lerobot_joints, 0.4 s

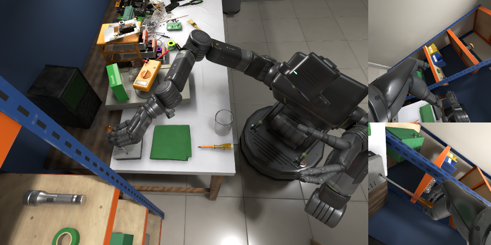R joints -25 137 68 78 52 -39 -25, 840 -337 947, 75 -64 -18, 64 77 -10, 15, tips 16 30 125, 21 59 125, 4 59 124, -12 59 121, -28 57 110. L joints 108 9 -11 136 27 -116 121, 529 99 1048, 57 -82 5, -82 -57 8, 96, tips 15 12 123, 21 -106 124, 4 -106 125, -13 -107 122, -28 -104 102. Torso joints 7. Camera 847 73 1530, -30 -42 -86, -74 67 -7
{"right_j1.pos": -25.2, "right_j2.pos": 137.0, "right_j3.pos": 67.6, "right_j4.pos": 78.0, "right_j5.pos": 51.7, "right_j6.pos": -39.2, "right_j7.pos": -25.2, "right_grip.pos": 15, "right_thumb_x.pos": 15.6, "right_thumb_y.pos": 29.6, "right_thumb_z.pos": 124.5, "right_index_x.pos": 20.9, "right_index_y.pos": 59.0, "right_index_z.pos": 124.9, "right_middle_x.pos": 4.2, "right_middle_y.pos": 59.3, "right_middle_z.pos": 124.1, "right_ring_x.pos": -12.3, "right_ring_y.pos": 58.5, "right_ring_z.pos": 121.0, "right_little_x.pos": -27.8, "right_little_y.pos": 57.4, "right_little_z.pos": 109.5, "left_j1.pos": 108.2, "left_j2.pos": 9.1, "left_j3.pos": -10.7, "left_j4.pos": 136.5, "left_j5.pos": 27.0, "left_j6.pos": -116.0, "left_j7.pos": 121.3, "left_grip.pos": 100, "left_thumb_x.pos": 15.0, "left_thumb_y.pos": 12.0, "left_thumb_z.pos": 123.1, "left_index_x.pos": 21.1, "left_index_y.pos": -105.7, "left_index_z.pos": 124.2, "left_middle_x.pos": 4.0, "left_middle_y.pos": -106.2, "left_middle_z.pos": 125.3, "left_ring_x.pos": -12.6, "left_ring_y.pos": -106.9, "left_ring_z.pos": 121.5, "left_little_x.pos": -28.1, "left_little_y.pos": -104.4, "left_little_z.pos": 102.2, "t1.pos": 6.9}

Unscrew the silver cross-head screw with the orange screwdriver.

{"right_j1.pos": -28.0, "right_j2.pos": 129.6, "right_j3.pos": 72.0, "right_j4.pos": 73.9, "right_j5.pos": 95.8, "right_j6.pos": -24.5, "right_j7.pos": -76.8, "right_grip.pos": 0, "right_thumb_x.pos": 20.1, "right_thumb_y.pos": 73.1, "right_thumb_z.pos": 102.3, "right_index_x.pos": 19.3, "right_index_y.pos": 29.5, "right_index_z.pos": 108.4, "right_middle_x.pos": 4.7, "right_middle_y.pos": 51.1, "right_middle_z.pos": 120.4, "right_ring_x.pos": -11.7, "right_ring_y.pos": 53.4, "right_ring_z.pos": 119.1, "right_little_x.pos": -27.8, "right_little_y.pos": 57.3, "right_little_z.pos": 109.5, "left_j1.pos": 108.3, "left_j2.pos": 9.0, "left_j3.pos": -10.8, "left_j4.pos": 136.2, "left_j5.pos": 26.9, "left_j6.pos": -116.0, "left_j7.pos": 121.2, "left_grip.pos": 100, "left_thumb_x.pos": 15.0, "left_thumb_y.pos": 11.9, "left_thumb_z.pos": 123.1, "left_index_x.pos": 21.1, "left_index_y.pos": -105.6, "left_index_z.pos": 124.2, "left_middle_x.pos": 4.0, "left_middle_y.pos": -106.2, "left_middle_z.pos": 125.3, "left_ring_x.pos": -12.6, "left_ring_y.pos": -106.9, "left_ring_z.pos": 121.5, "left_little_x.pos": -28.2, "left_little_y.pos": -104.4, "left_little_z.pos": 102.2, "t1.pos": 6.2}
